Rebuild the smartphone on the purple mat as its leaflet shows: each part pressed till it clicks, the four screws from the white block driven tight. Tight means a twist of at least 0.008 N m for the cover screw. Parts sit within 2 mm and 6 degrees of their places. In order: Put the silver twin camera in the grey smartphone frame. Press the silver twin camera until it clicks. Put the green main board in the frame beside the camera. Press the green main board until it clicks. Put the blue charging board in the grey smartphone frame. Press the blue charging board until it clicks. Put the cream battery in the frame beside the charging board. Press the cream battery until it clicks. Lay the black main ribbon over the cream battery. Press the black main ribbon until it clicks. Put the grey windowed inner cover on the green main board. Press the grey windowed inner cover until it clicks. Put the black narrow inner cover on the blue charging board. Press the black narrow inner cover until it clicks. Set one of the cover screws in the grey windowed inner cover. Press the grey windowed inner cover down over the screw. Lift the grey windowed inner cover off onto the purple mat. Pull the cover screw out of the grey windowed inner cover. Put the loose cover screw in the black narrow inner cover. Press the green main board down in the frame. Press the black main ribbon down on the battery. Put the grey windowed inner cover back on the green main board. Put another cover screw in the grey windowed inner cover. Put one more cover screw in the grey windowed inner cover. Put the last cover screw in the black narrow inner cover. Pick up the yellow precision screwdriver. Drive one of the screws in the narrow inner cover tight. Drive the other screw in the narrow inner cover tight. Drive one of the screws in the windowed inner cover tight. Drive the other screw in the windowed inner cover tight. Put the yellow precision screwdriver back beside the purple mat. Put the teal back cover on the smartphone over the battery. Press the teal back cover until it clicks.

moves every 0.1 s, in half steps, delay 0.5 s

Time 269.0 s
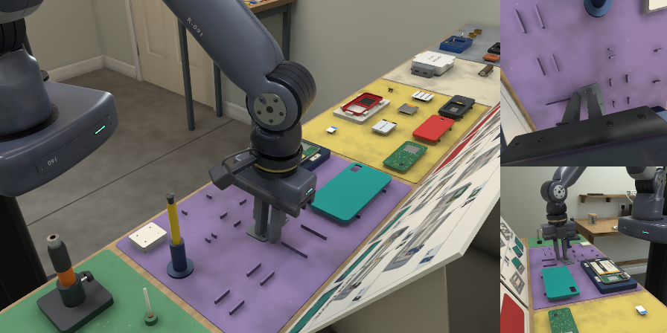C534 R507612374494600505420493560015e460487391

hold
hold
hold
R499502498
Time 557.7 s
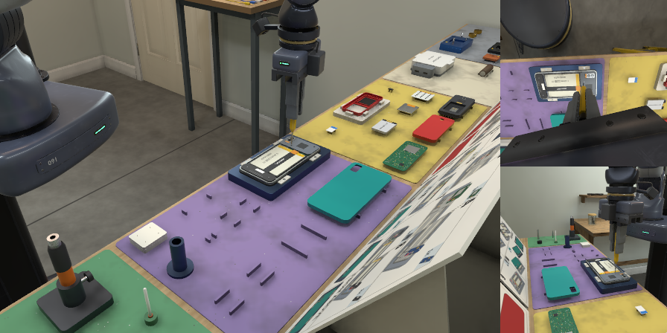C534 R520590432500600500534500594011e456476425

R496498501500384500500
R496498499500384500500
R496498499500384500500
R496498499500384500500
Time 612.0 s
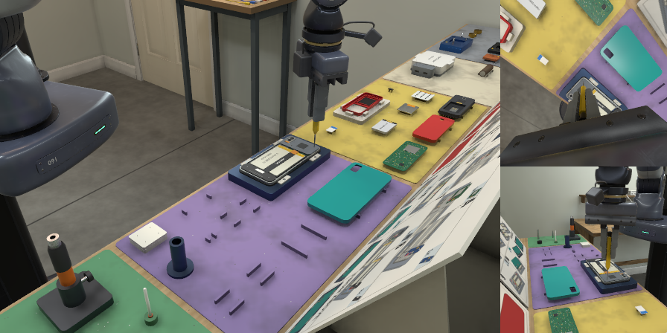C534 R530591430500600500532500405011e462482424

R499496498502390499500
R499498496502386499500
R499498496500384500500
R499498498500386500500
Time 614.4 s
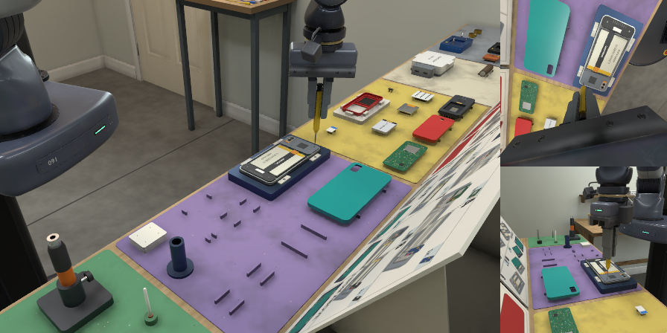C534 R530590431500600500400500495011e462482425

R497498499500436500500
R497498499500478500500
hold
hold
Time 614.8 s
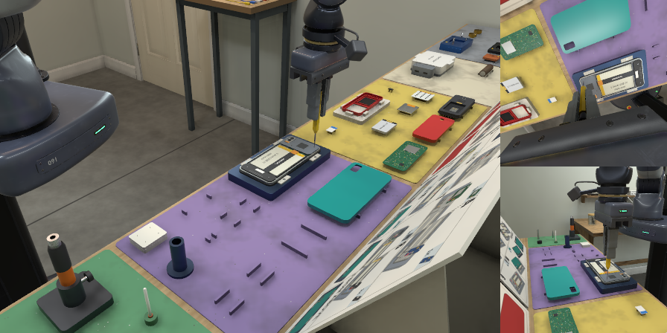C534 R530590431500600500441500420011e462482425

R497500499
R497502499
hold
hold
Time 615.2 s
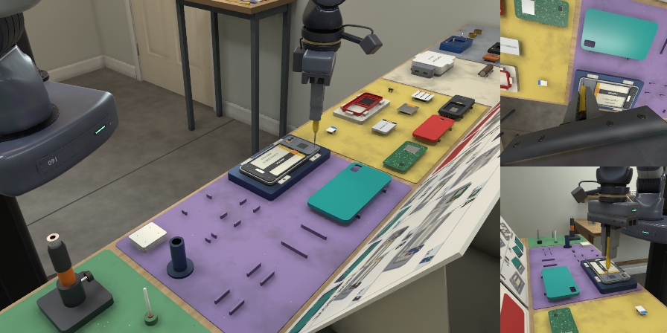C534 R530590431500600500477500403011e461482425

hold
R498500501500548500500
R500500500500596500500
R500502500500614500500
R500502500502614499500
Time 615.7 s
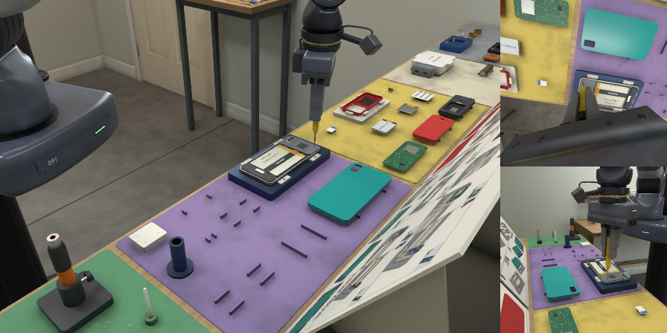C534 R530590431500600500477500403011e461482425

R500500500502616499500
R500500500500616500500
R500500500500616500500
R499500498500614500500
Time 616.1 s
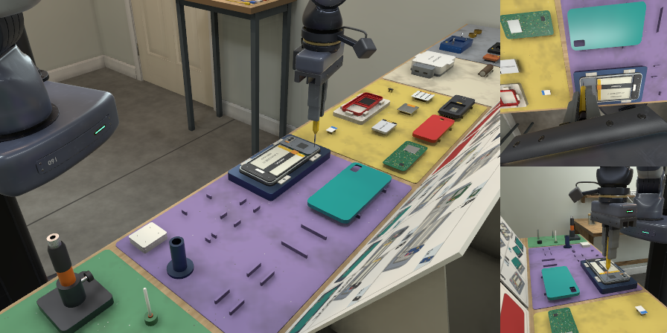C534 R530591431500600500444500417011e462482425

R499500498500614500500
R499500498500614500500
R499500496500614500500
R499500496501614497500
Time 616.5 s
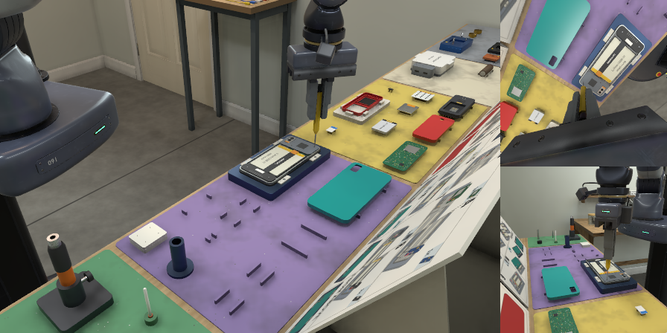C534 R530591431500600500400500491011e462482425

R497500497501616497500
R497500497500614500500
R497500497500618500500
R497500497500618500500
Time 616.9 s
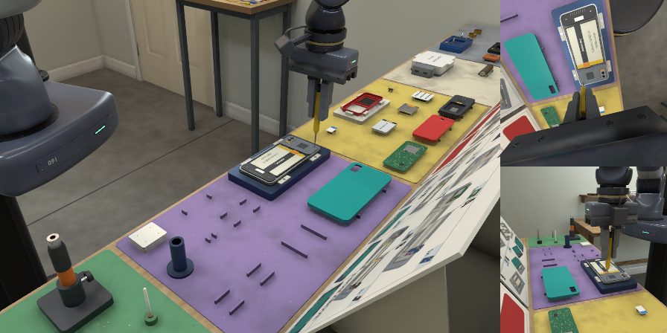C534 R531591431500600499429500571011e462483425

R497500497502614499500
R495500497502614499500
R495500497499616498500
R496500499500616500500
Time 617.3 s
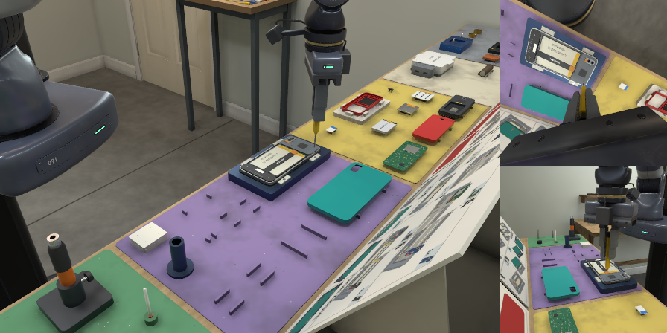C534 R531591430500600500508500600011e462483425

R496500499500614500500
R496500499500614500500
R496500499499614498500
R496500501499614498500
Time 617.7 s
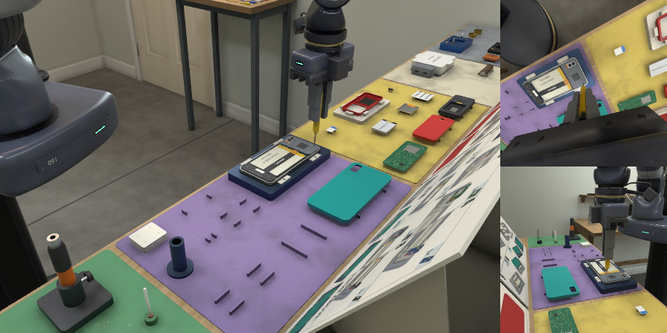C534 R531591430500600500582500557011e462482424

R496500501500616500500
R498500501500608500500
R498500501500566500500
R497500499500524500500
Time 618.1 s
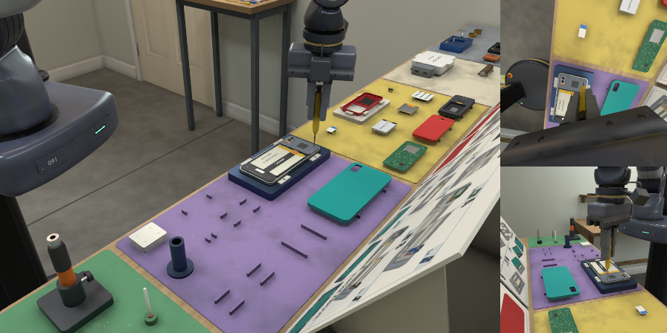C534 R530591430500600500596500472011e462482424

hold
hold
hold
R497498499
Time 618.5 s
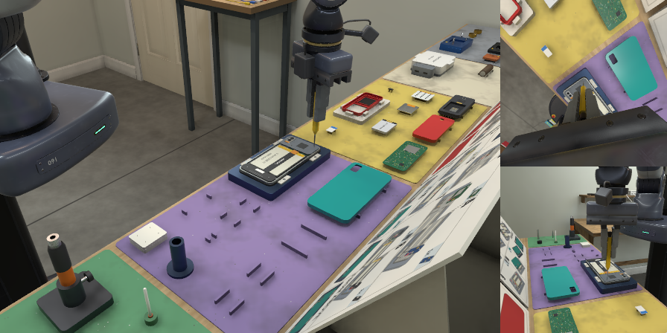C534 R530591430500600500542500409011e462482424

R497496499500490500500
R497496499500450500500
R499496498500408500500
R499496498502388499500
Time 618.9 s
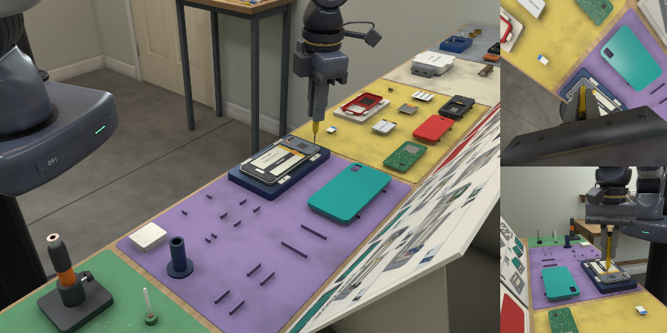C534 R530591431500600500532500405011e462482424

R499498496502384499500
R501498496500386500500
R501498497500386500500
R500498500500384500500
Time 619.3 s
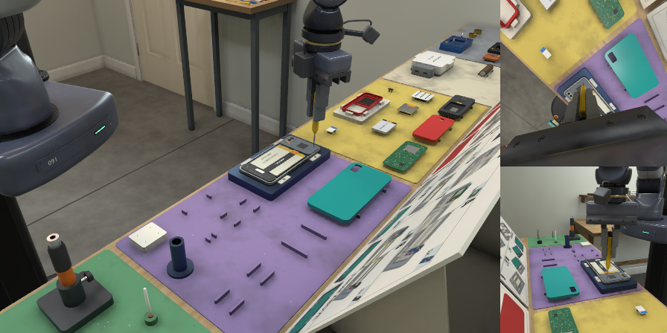C534 R530590430499600500555500417011e462482424

R499498498500384500500
R500498500500386500500
R500498500500384500500
R498498501500384500500
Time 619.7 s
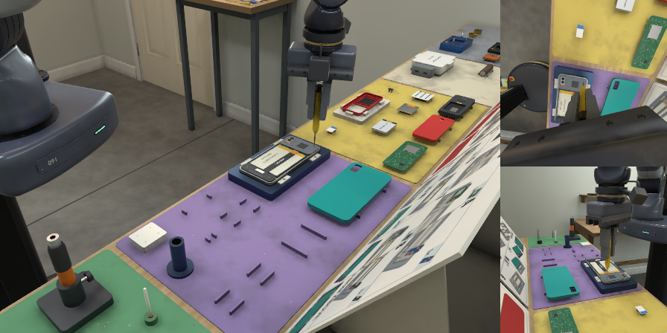C534 R530590430500600500599500489011e462482424

R498498501500384500500
R498498501500384500500
R498498501500386500500
R498498501500384500500
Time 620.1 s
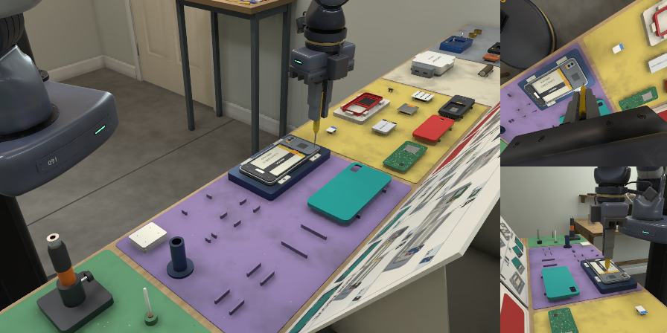C534 R531590430500600500572500570011e462482424

R496498501500384500500
R496498501500384500500
R496498501500384500500
R496498501500386500500
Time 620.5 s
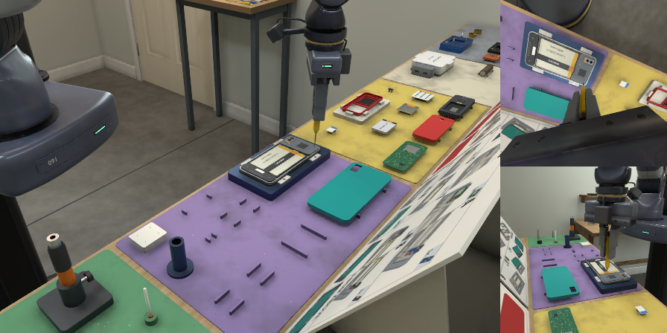C534 R531590430500600500492500600011e462482424

R496498501500386500500
R496498499500384500500
R495498497500386500500
R495498497500386500500
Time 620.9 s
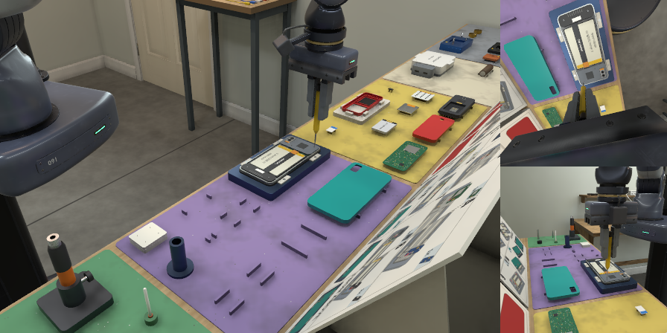C534 R531590431500600500418500557011e462482425

R495498497499386498500
R497498497499384498500
R497498499500394500500
R497498499500434500500
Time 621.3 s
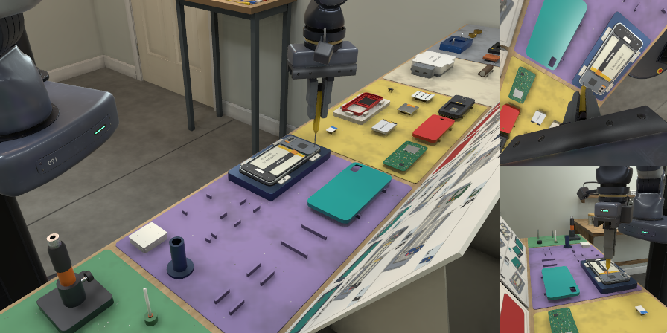C534 R530590431500600500404500473011e462482425

R497498499500478500500
hold
hold
R497500499
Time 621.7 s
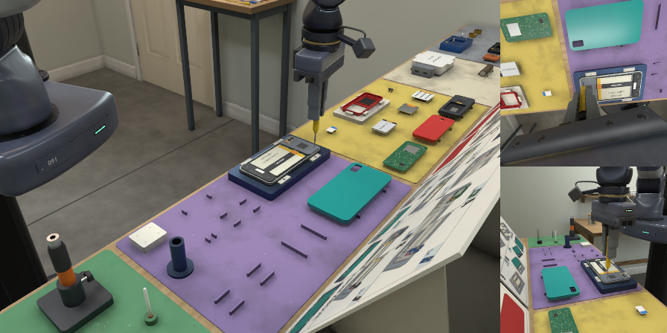C534 R530590431500600500459500409011e461482425

R497502499
hold
hold
R498500501500548500500
R498500501500596500500
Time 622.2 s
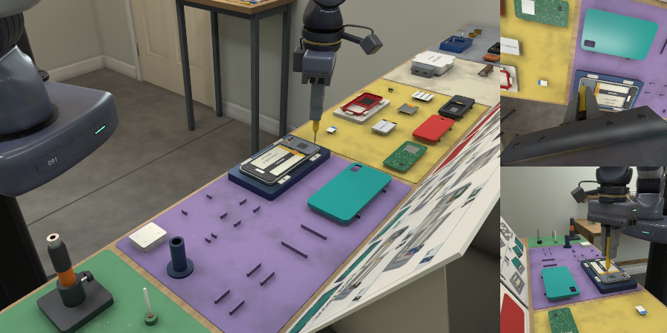C534 R530590431500600500477500403011e461482425

R498500501500612500500
R500500500500614500500
R500500500500614500500
R500500500500616500500
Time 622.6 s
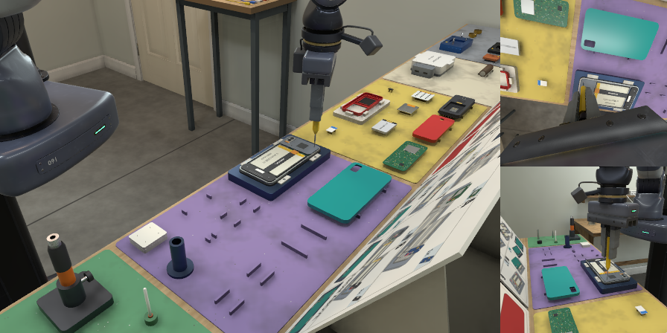C534 R530591431500600500472500404011e462482425

R499500498502614499500
R499500498502614499500
R499500498500614500500
R499500498500614500500
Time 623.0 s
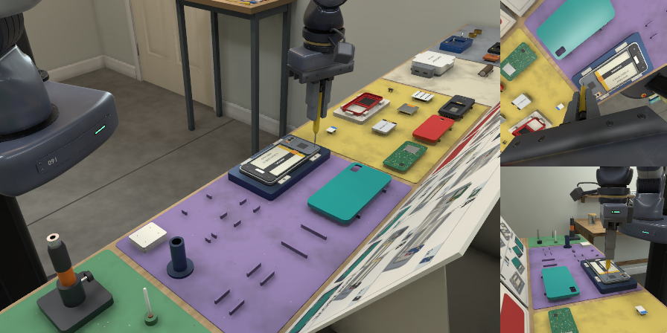C534 R530591431500600500409500459011e462482425

R499500498500614500500
R499500496500614500500
R499500496499614498500
R497500497501616497500
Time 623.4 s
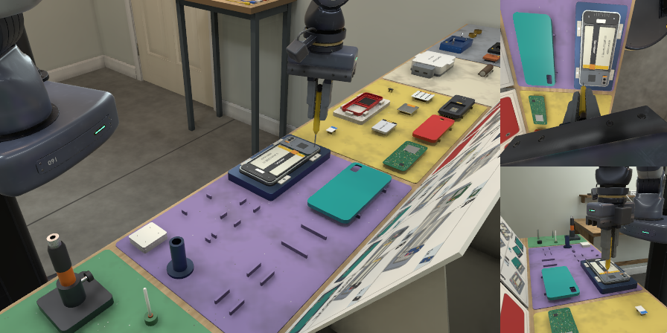C534 R531591431500600500410500544011e462482425

R497500497501614497500
R497500497500616500500
R497500497500614500500
R497500497502616499500
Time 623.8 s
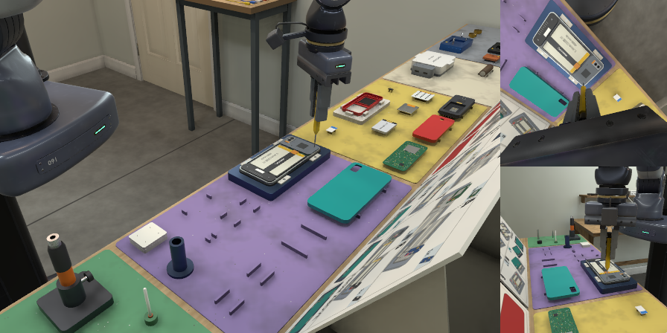C534 R531591431499600500476500597011e462483425

R495500497501614497500
R496500499499614498500
R496500499500614500500
R496500499500616500500
